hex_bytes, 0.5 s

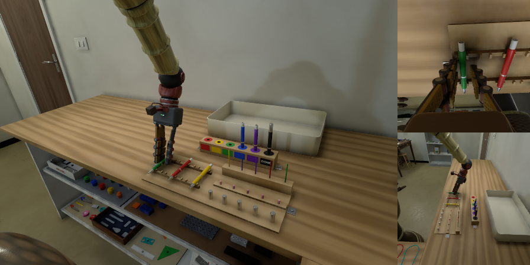R -148 407 651, -18 94 -29, 85 0 -53, 24. Base. Camera 436, -3 44 90, 100 7 0

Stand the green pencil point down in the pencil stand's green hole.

800800800800800800FF9800800800
